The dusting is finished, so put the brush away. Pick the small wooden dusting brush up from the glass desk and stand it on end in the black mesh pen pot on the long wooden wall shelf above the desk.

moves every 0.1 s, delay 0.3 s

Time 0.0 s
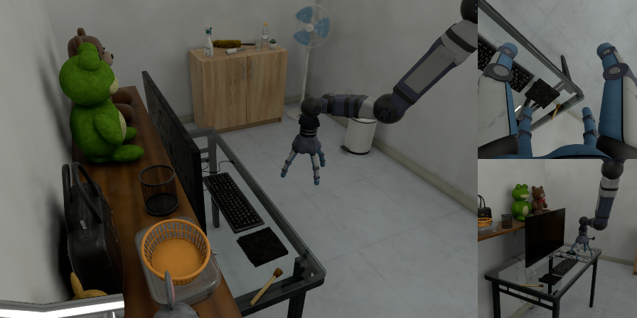C534 R559678503500600500541500409150t500414647i586500647m500586647r414500647e613607481

hold
R502504495499502500500t500504500i496500500m500496500r504500500
R505510486498504500500t500507500i493500500m500493500r507500500
R510517475497507500500t500510500i490500500m500490500r510500500
R515523467497510501500t500510500i490500500m500490500r510500500
R522526463497513501500t500509500i489500500m500490500r511500500
R528526464498514500500t500507500i489500500m500489500r511500500
R532524470499514500500t500505500i489500500m500489500r511500500
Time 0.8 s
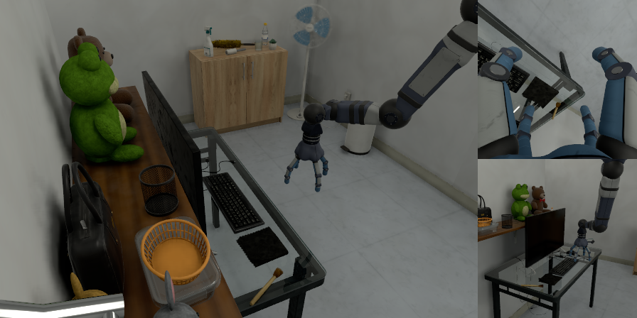C534 R563685493500600496531496405135t500424647i575500647m500575647r425500647e620611473

R538522474500514500500t500505500i489500500m500489500r511500500
R543518480502514500500t500506500i489500500m500489500r511500500
R547514485504513499500t500507500i489500500m500489500r511500500
R543510491504511498500t500508500i489500500m500489500r511500500
R533506495503508499500t500509500i489500500m500489500r511500500
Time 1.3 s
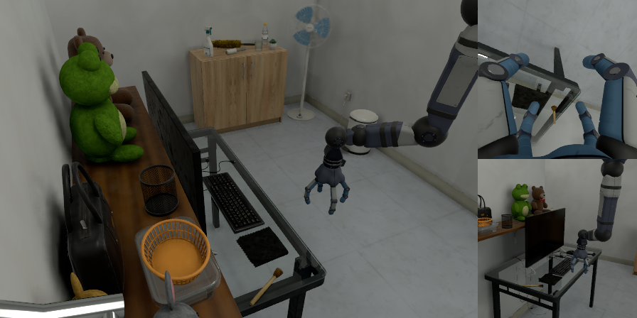C534 R582698478499600495504495400109t500434647i559500647m500560647r441500647e642616458

R519503499503505499500t500509500i488500500m500488500r512500500
R508501500t500509500i495500500m500495500r505500500
Rt500509500i495500500m500495500r505500500
R499500500500500500500t500509500i497500500m500496500r503500500
Rt500505500
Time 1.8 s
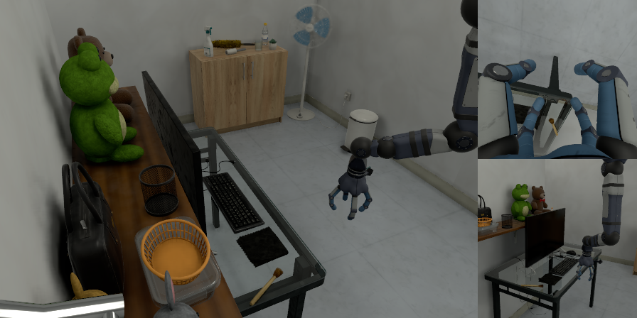C534 R597701475500600500491500400081t500447647i544500647m500544647r456500647e655614453

Rt500506499
Ri494500499m500495499r506500499
Rt500502500i499500500m500500499r501500500 B501500500
Rt500502501 B508500504
Rt500501500i502500500m500502500r498500500 B519499509
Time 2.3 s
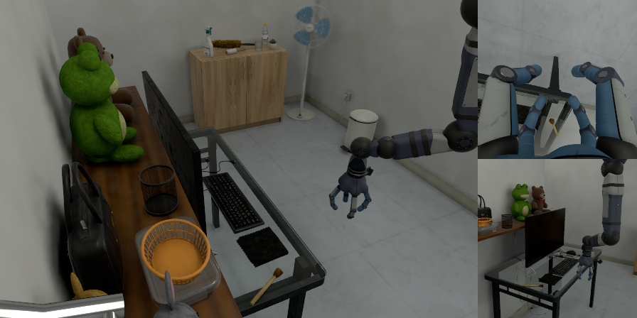C534 R597701475500600500491500400067t500458646i541500647m500540647r459500647e655614453

Rt500501500 B532499515
B544499520
B553498524
B558498527
B562499528
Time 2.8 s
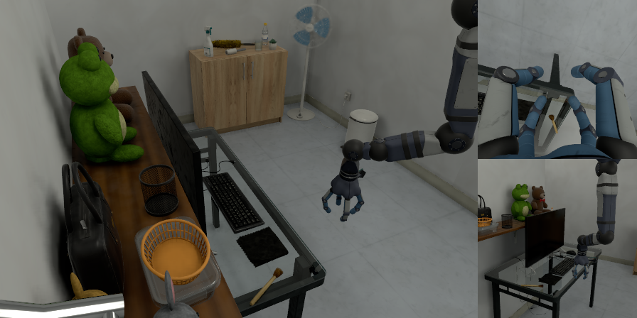C534 R585701469500600500496500400065t500459647i541500647m500541646r459500647e643614448

R501500499 B562499528
B560499527
R501500500 B554498525
B546499522
B536499517
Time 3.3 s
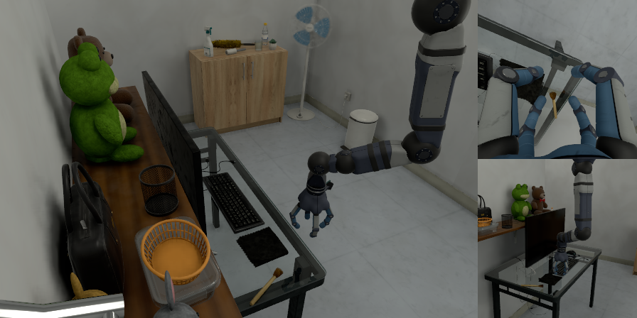C534 R553701449500600500506500400066t500459647i541500647m500541646r459500647e614614435

B524499511
B512499505
hold
hold
hold
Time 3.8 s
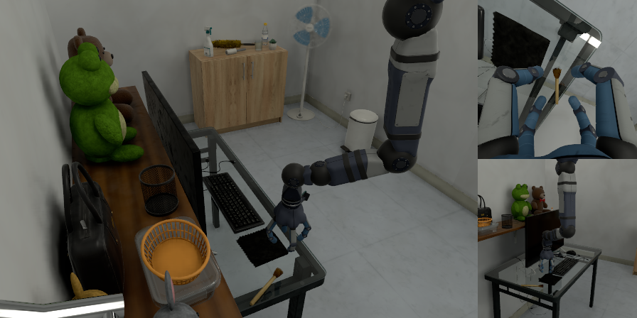C534 R537701437500600500512500401066t500459647i541500647m500541646r459500647e599614427

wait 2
R500501500
R500507500e500507500
R500515500e500516500
R500520500e500521500
R500521500e500521500
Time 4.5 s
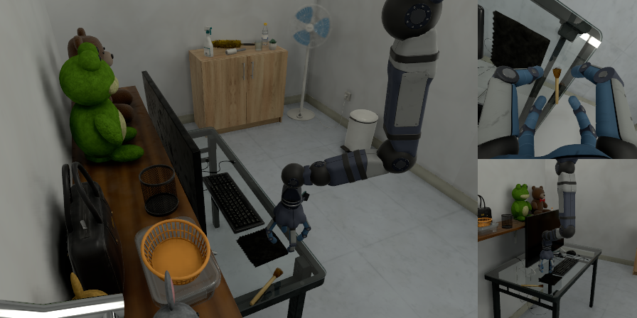C534 R538702437500600500512500401066t500459647i541500647m500541646r459500647e599615427

R500518500e500519500
R500510500e501512500
R500503500
hold
hold
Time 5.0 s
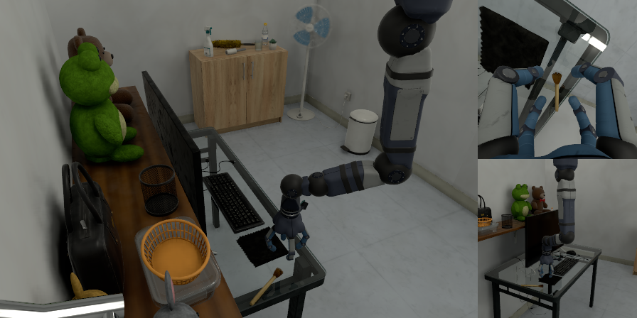C534 R538712437500600500512500401066t500459647i541500647m500541646r459500647e600625427

hold
R495506494t500502500i498500500m500498500r502500500
R488512486500499500500t500506500i494500500m500495500r506500500
R481518479t500509500i491500500m500491500r509500500
R478522474t500505500i493500500m500493500r507500500
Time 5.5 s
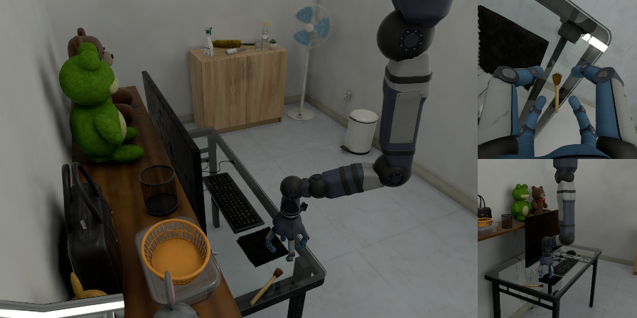C534 R537713436500600500511500401065t500459647i541500647m500541646r459500647e599626427

R477526473t500508497i487500496m500488496r513500496
R479529476500501500500t500501500i499500500m500499500r501500500
R486529484t500503500i498500500m500498500r502500500
R493526492499501500500t500504499i493500498m500494499r507500498
R499521498t500517493i474500489m500475490r526500489
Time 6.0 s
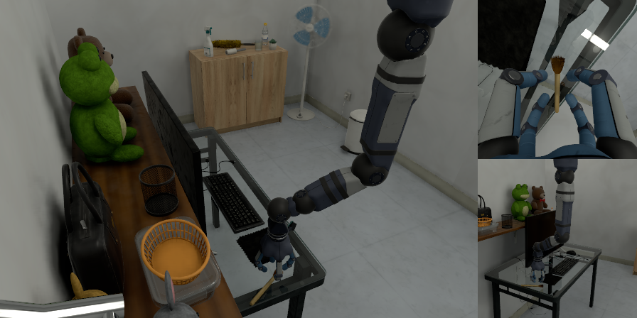C534 R526726423501600501512501401043t500470645i528500645m500529645r472500645e581626428

R500515500t500501501i500500501m500500501r500500501
R501508500t500504500i495500499m500494499r505500499
Rt500491504i516499506m499514506r485501506
Rt500489505i514499505m499513505r486501505
Rt500487505i516499505m499515505r484501505
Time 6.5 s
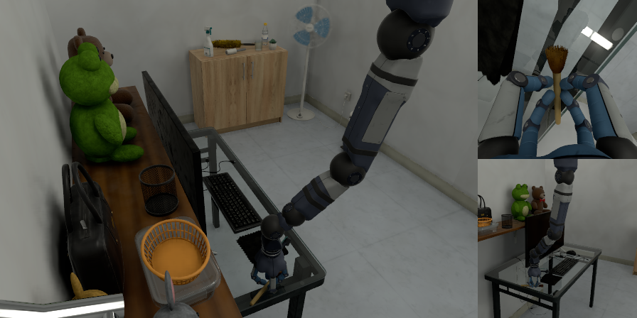C534 R524735421500600500511500401024t500480643i519501643m501520643r481499643e571625427

Rt500488505i515500505m499515505r485501505
Rt500496503i504500503m499504503r496500503
Rt500502502i499500502m500499502r501500502
Rt500504501i497500501m500497501r503500501
Rt500505500i495500500m500495500r505500500
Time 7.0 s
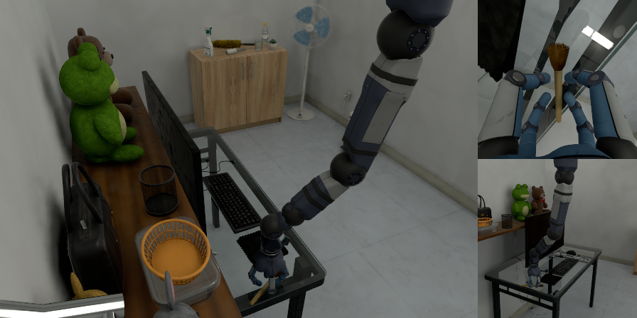C534 R523734421500600500511500401039t500473646i528500646m500528646r472500646e571625427

Rt500506500i495500500m500495500r505499500
Rt500505500i495500500m499495500r505499500
Rt500504500i496500500m499496500r504499500
Rt500504500i496500500m500496500r504500500
Rt500504501i497500501m500497501r504500501
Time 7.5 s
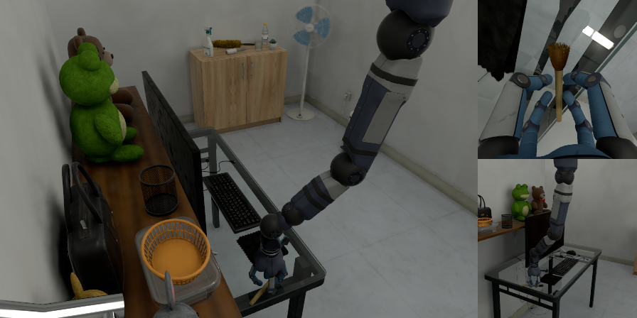C534 R523734421500600500511500401026t500480646i522500646m500522646r477500646e571625427

Rt500499501i497500501m500497501
Ri502499501m500502501r504500501
Rt500502499i498499499m500498499r502500499
Rt500509496i489500494m500489494r511500494
Rt500515493i480500490m499480490r519500490
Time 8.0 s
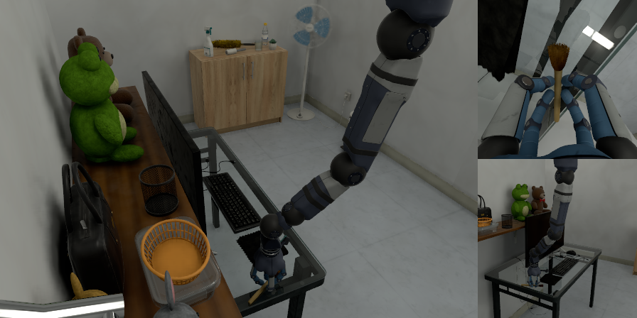C534 R523734421500600500511500401020t500482646i519500646m500518646r482500646e571625427

Rt500516491i477500487m499477487r522500487
R505506499r518502489
Rt500514493i482496490m496481489r514504491
Rm497481490r514504492
R504504498
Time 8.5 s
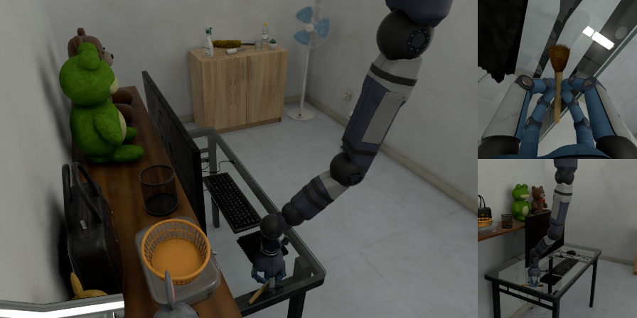C534 R523735421500600501511501401011t500487644i514504643m503514644r490496642e571625427

R504501498
R505495499
R504488500
R503483501r515504491
R503482500m497482489
R504485500
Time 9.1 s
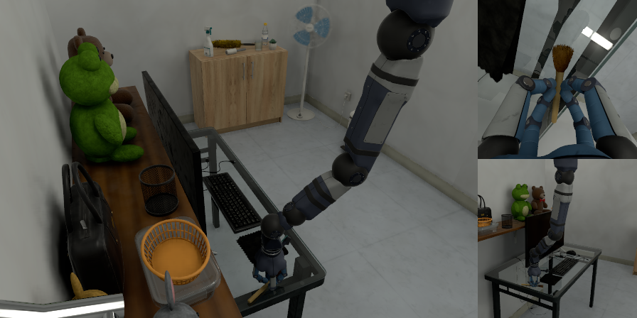C534 R524732421500600500511500401010t500487645i513505643m503513644r490496642e574626427

R502491500
hold
hold
hold
hold
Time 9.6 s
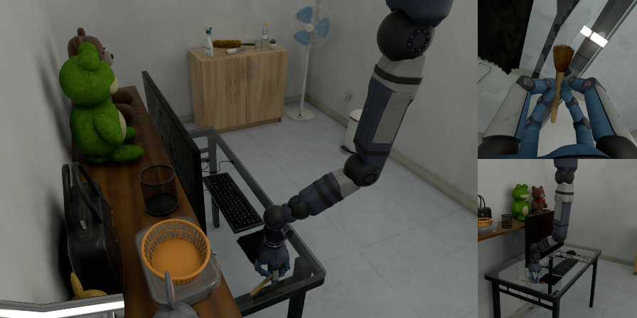C534 R526726421501600500511500401010t500487645i513505643m503513644r490495642e581626428

R497492499500504502500
R494482496500508504500i483494490r515506491
R491472494499513505500
R488462492497517507500
R484452490496522509500
R482444489495526510500
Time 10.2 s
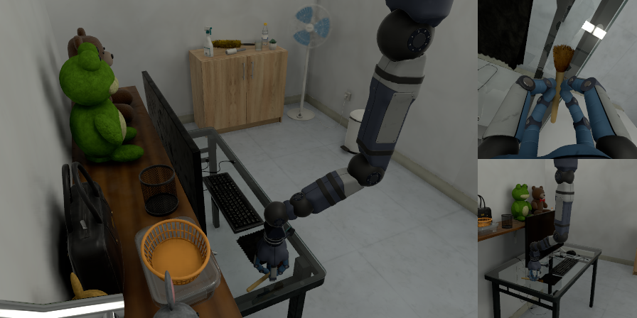C534 R523718420496600500499500400010t500487645i513505643m503513644r490496642e585627429

R479440488493528510500
R479440488491529510500
R479439488489529510500
R480439488488529509500i483493491m498483490
R479440488487529509500
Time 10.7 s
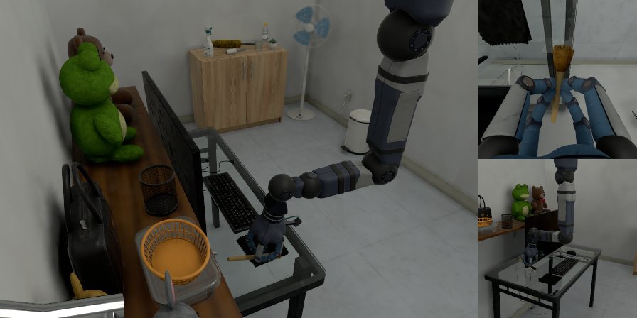C534 R512688413476597495454484412010t500487645i513505643m503513644r490496642e593626431

R478441489486528509500
R478442489484527508500
R478443490482527508500
R479445491482527507500
R479447492481526507500
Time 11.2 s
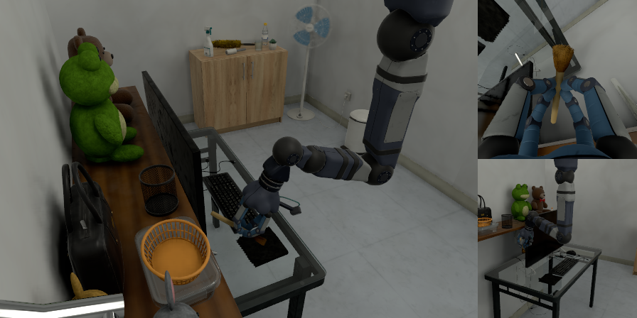C534 R501655407456589489422457455010t500487645i513505644m503513644r490496642e587627429

R478448493480525507500
R480451494479524506500
R479453495478524506500t500514492i483492490r515507490
R479455496478523505500
R479458497477522505500
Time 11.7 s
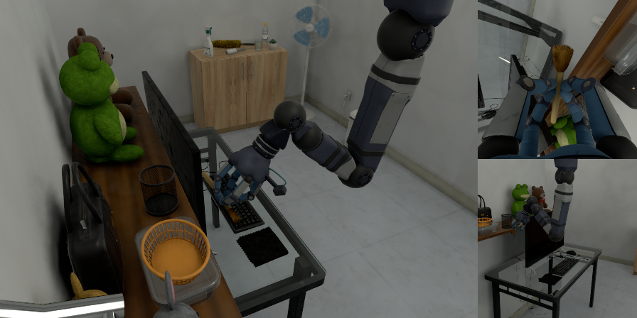C534 R489626403439578484421441514010t500487645i513505644m503513644r490496642e572625425

R480460497476521505500
R480463498475521505500
R479466499475520505500
R480470500474519505500
R480473500473518505500
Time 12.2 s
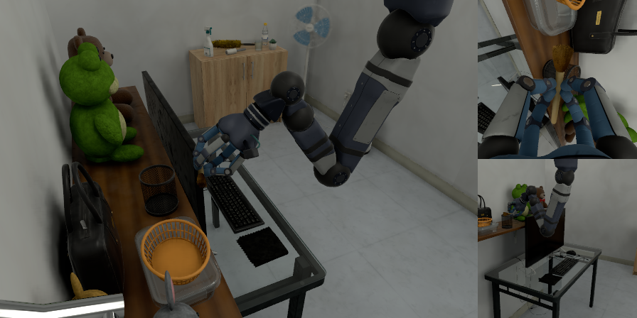C534 R477602401425563481443454568010t500487645i513505644m503513644r490496642e556621421

R481477501473517505500
R481480502472516505500
R481484502471515505500
R480487502471514506500
R480491502471513506500
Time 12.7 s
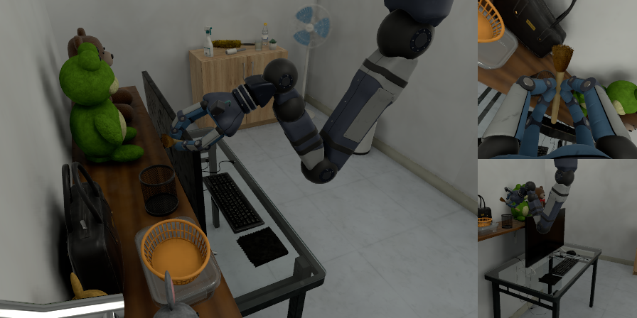C534 R466588401414546480474494596010t500487645i513505644m503513644r490496642e550618421

R481494503471512505500
R483497503473510505500
R485501502476508504500i483491490m498484491r515508491
R488503502480506503500
R490503502484504503500
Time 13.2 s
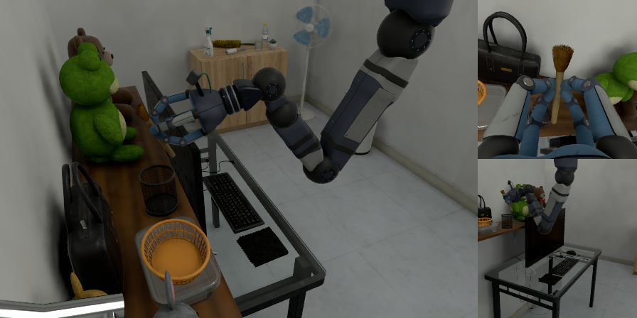C534 R455582402406527481495545589010t500487645i513505644m503513644r490496642e552619422

R493503502488503503500
R495503500491502502500
R498502500495501501500
hold
R500500500
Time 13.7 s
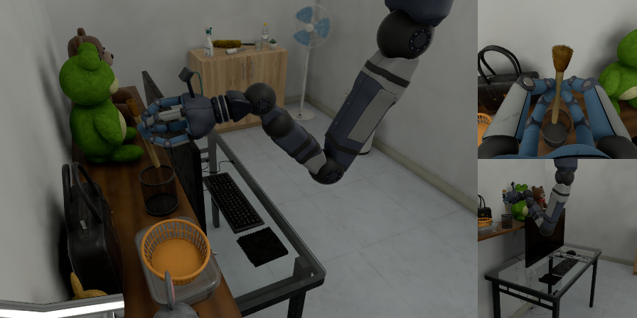C534 R450583403403518482499569573010t500487645i513505644m504513644r490496642e556621423

hold
Ri483490490m500503500r496500500
Rm500504500
Rm500506501r496500500
Rm501510504r490500504
Rm501510504
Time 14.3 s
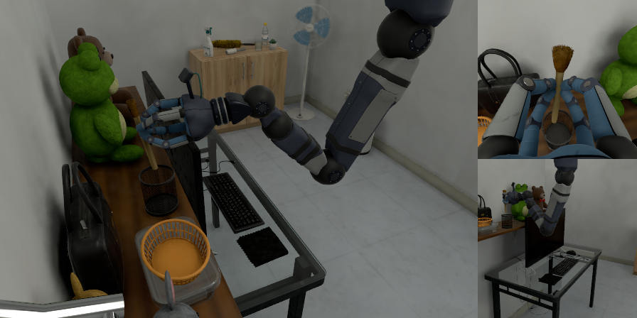C534 R449584403403517482499570572012t500488644i513505644m503516644r488496643e556621423

Ri486488491m500510503r490500504
Ri488487493m500510503r490501504
Rt500513492m500510503r490501503
Ri490486495m500510502r490500503
Ri491486495m500511502r490500502
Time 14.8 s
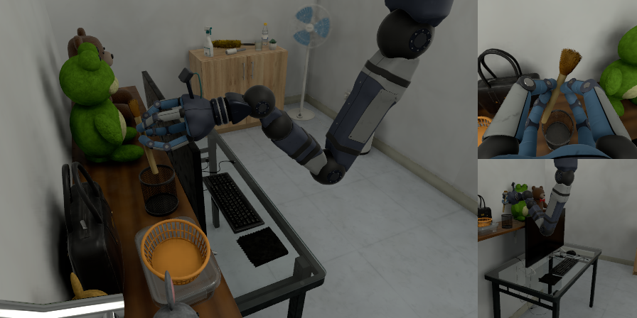C534 R449584403403517482499570572024t500488644i510507642m504529649r476496647e556621423

hold
hold
R499501500504499501500
R498502500508499501500
R498507499513498501500
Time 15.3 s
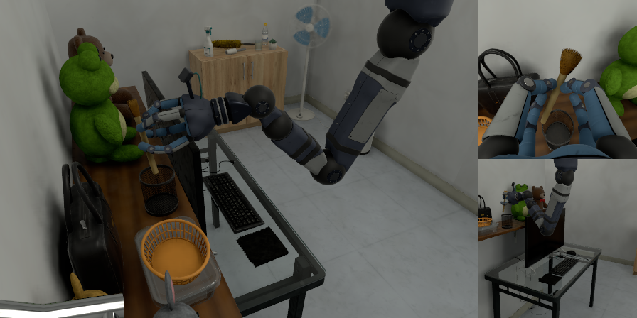C534 R449584403403517482499570572038t500488644i510507642m504542652r464496650e556621423

R499512496516496501500
R500518494514496501500
R501521493510497501500
R501514495505498501500
hold
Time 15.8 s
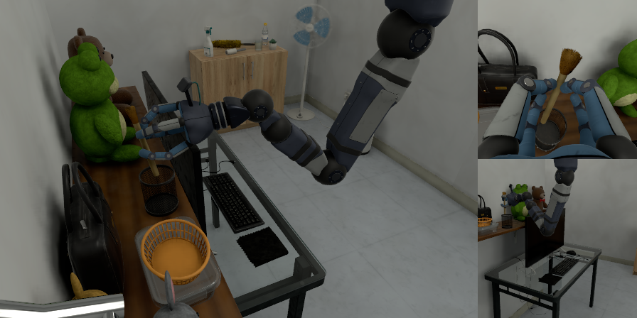C534 R449589401404519481493551586038t500488644i510507642m504542652r463496650e558622423

R500500500
hold
Rm500519500r481500501
R500502499
R500504498500499500500m500519500r481500501
R501507497m500519498r481500499
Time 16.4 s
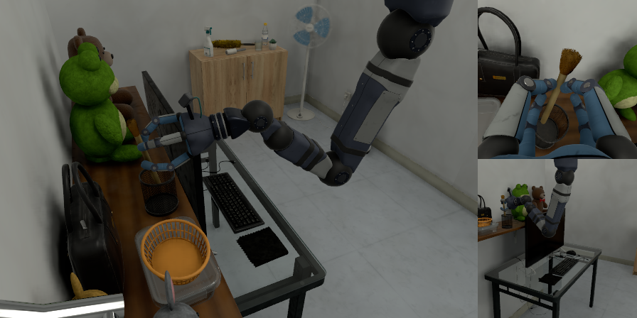C534 R449593400404519480491547588039t500488644i510507642m504543652r463496650e560622423

R501509497501499499500m500519497r481500498
R501506497m500516496r483500497
R500502499
hold
hold
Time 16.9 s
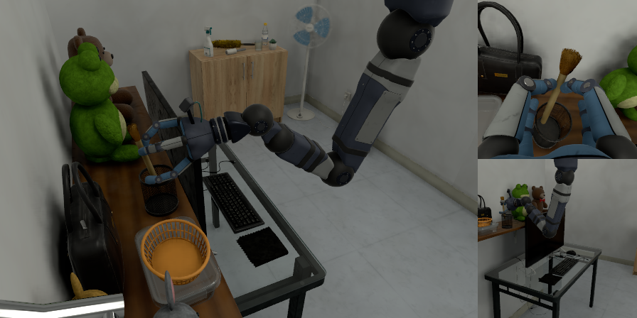C534 R449596399404520479490547588069t500488644i510507642m504573650r433496651e562623424

R500503500m500512494r487500495
R500507501
R500512501499500499500m500512494r488500495
R499516501499501499500m500507496r489500494
R499519501500501499500
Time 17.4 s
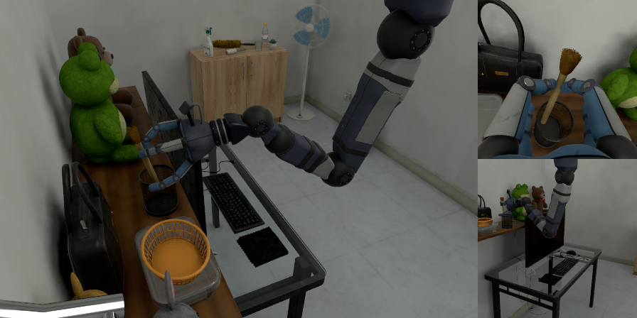C534 R449597399404520479490547588080t500488644i510507642m504584646r421496647e563623424

R500521501500500499500
R500519502500500499500
R499516501500500499500
R499514500
R500511501
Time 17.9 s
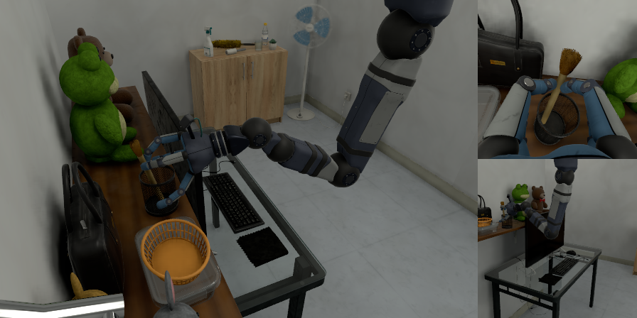C534 R449607399405522479492548588089t500488644i510507642m504593641r408496641e567624425

R500506501
R500502500
hold
hold
R500500500
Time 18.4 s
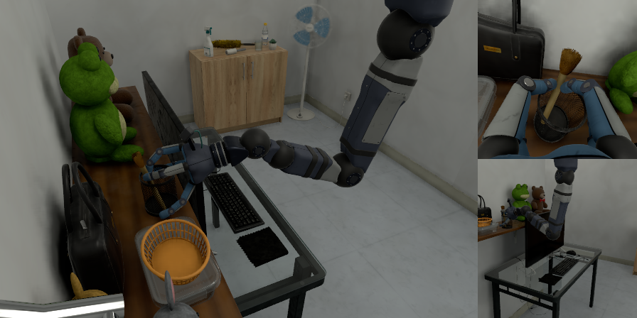C534 R449612400405523479492548588089t500488644i510507642m504594641r407496640e569625425

hold
hold
hold
Rt500487499i508500499
Rt500482503
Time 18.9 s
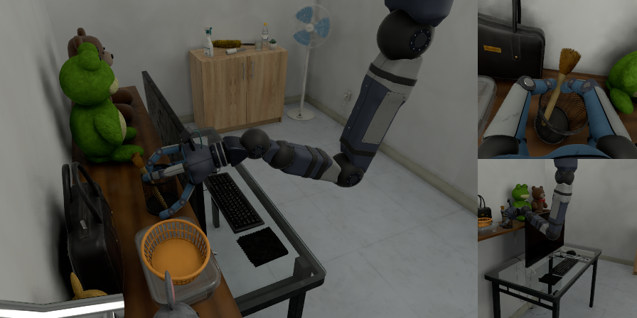C534 R449612400405523479492548588089t500488644i510507642m504594641r407496640e569625425

Rt500472507i514501504
Rt500472506i517500507m499501501r499501501
Rt500471503i517497506m498501501r500502502
Rt500470500i518495505r502503503
Rt500471497i518495504m498500501r500502502
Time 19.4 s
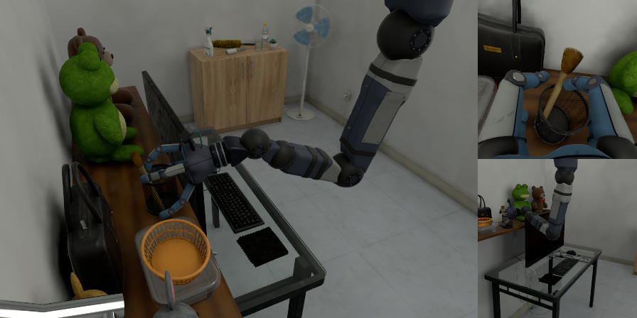C534 R449612400405523479492548588116t500462650i523507645m503594641r407496640e569625425

Rt500478496i518496503
Ri519498501m499500501r498501500
Rt500496499i518499500
Rt500500499i517499499
Rt500501500i516499498m499499500
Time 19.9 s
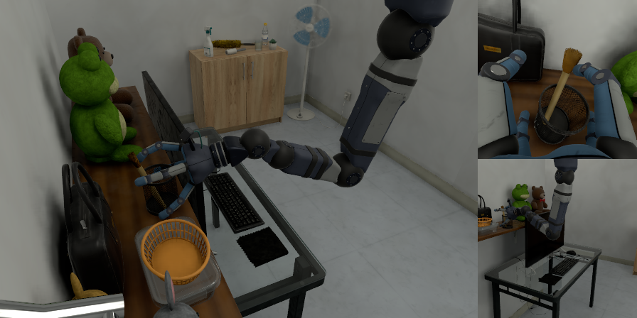C534 R449612400405523479492548588150t500424647i549501651m501595642r406499642e569625425

Ri514499497
Ri512500496
hold
hold
hold
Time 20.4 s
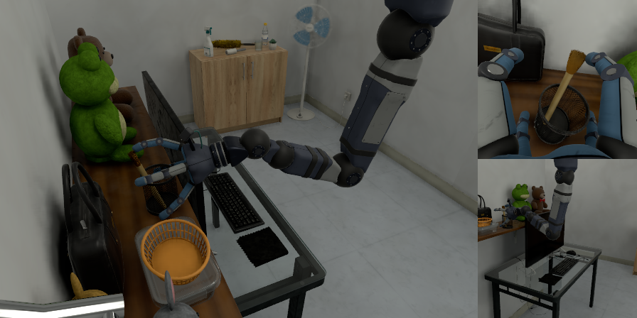C534 R449612400405523479492548588150t500423647i572500648m500594643r405500642e569625425

Ri501500500
R502499500
R509495501
R517489503
R525480505500500502500
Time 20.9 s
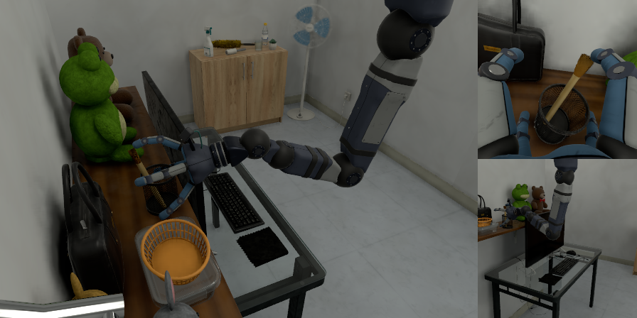C534 R449612400405523479492548588150t500423647i576500646m500594642r405500642e569625425

R528472505499500504500
R528467505499500504500
R524465505499500505500
R519468504499500505500
R514474503499500504500
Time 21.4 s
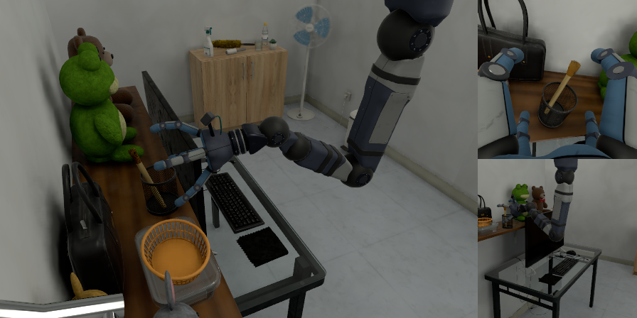C534 R462600402404518479490548587150t500424647i576500647m500594642r405500642e576626427

R510480502500500503500
R506486502500500502500
R503493501
hold
R500500500
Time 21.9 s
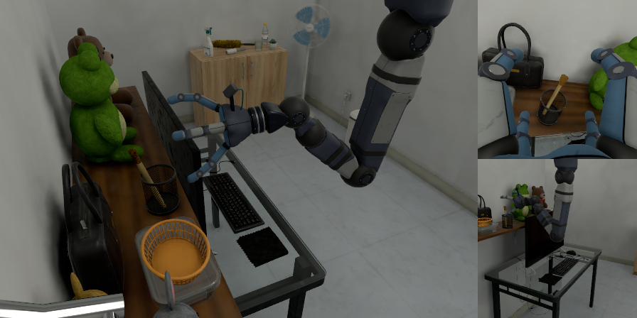C534 R470586404403512479487548587150t500424647i576500647m500594642r405500642e577626427

hold
hold
hold
hold
hold
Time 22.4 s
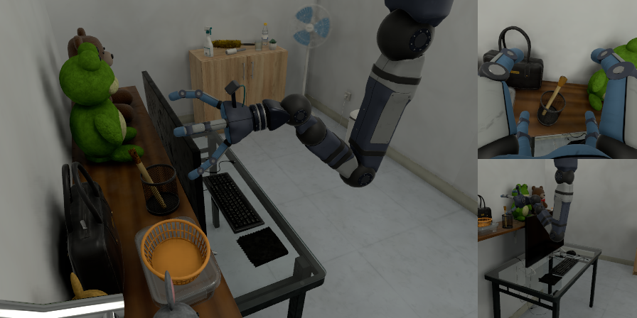C534 R470586404403512479487548587150t500424647i576500647m500594642r405500642e577626427

hold
hold
hold
hold
hold
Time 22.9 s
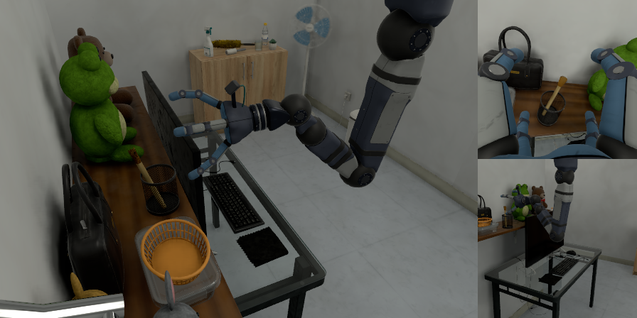C534 R470586404403512479487548587150t500424647i576500647m500594642r405500642e577626427

done
